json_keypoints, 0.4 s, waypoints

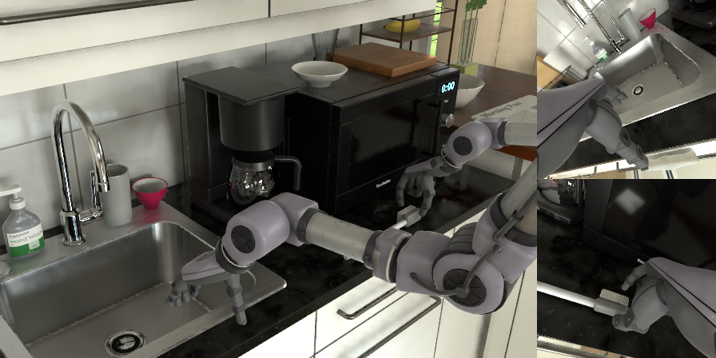R 470 -393 37, 3 16 -99, 93 -38 -3, 30, tips 15 16 124, 23 77 125, 5 44 74, -11 40 66, -27 38 60. L 583 220 74, 0 0 -100, -100 0 0, 96, tips 15 12 123, 26 -105 124, 5 -106 125, -16 -106 122, -40 -102 103. Base. Camera 22 852 725, 52 -74 -43, -82 -58 0
{"right": {"points": [466.7, -412.1, 155.8, 447.2, -383.3, 38.3, 493.2, -402.1, 36.5], "thumb": [15.3, 15.6, 124.3], "index": [23.2, 77.1, 125.4], "middle": [5.0, 43.6, 74.4], "ring": [-11.3, 39.7, 66.4], "little": [-27.0, 37.6, 60.2]}, "left": {"points": [582.9, 219.9, 193.8, 524.9, 219.9, 73.8, 640.9, 220.0, 73.8], "thumb": [15.0, 12.0, 123.1], "index": [25.9, -105.4, 124.4], "middle": [5.0, -106.2, 125.3], "ring": [-16.1, -106.3, 121.7], "little": [-39.7, -102.0, 103.2]}, "base": [0.0, 0.0, 0.000]}

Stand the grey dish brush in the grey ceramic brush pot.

{"right": {"points": [465.2, -411.1, 140.7, 446.7, -383.0, 22.9, 492.3, -402.0, 21.5], "thumb": [15.3, 15.9, 124.3], "index": [23.5, 76.2, 125.4], "middle": [5.0, 43.7, 74.7], "ring": [-11.3, 40.2, 65.1], "little": [-27.0, 37.6, 59.2]}, "left": {"points": [582.9, 220.0, 193.8, 525.0, 219.9, 73.8, 641.0, 220.0, 73.9]}, "base": [-0.1, 0.0, 0.000]}
